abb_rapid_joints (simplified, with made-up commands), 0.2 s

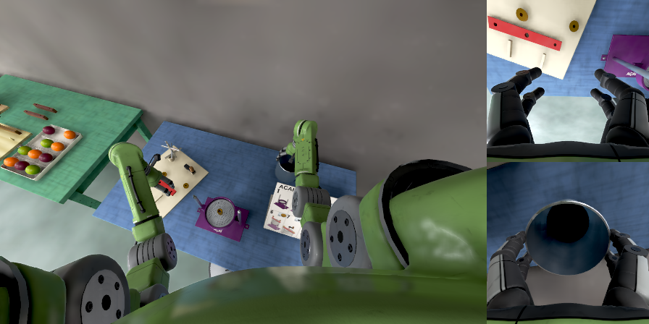R joints 21 2 37 55 142 115 71, 501 -357 124, 0 0 -100, 65 76 0, 120, tips 19 -68 147, 18 67 147, -18 67 147, -18 -67 147. L joints 12 -14 48 78 58 -146 106, 455 278 211, 0 0 -100, -50 -87 0, 81, tips 18 48 147, 18 -48 147, -18 -48 147, -18 48 147. Torso joints 819. Base. Camera 100 -15 910, 50 -11 -86, -21 -98 0
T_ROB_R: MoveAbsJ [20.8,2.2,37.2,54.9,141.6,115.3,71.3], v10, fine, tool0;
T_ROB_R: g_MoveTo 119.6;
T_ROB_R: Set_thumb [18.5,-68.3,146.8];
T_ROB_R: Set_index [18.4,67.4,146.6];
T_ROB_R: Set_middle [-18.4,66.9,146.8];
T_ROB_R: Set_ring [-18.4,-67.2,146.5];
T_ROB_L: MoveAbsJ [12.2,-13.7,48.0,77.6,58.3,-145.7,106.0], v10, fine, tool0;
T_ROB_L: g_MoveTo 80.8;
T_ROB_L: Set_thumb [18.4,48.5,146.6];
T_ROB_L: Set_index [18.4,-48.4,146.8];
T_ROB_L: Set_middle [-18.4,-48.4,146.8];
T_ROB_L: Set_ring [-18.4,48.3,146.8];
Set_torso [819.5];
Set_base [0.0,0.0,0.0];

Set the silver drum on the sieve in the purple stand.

T_ROB_R: MoveAbsJ [20.8,2.2,37.1,54.8,141.7,115.3,71.3], v10, fine, tool0;
T_ROB_R: g_MoveTo 103.1;
T_ROB_R: Set_thumb [18.5,-42.3,150.8];
T_ROB_R: Set_index [18.4,27.3,149.6];
T_ROB_R: Set_middle [-18.4,26.9,149.8];
T_ROB_R: Set_ring [-18.4,-26.2,149.5];
T_ROB_L: Set_thumb [18.4,47.9,147.1];
T_ROB_L: Set_index [18.4,-48.4,146.7];
T_ROB_L: Set_middle [-18.4,-48.4,146.7];
T_ROB_L: Set_ring [-18.4,48.4,146.7];
Set_base [-0.1,0.0,0.0];
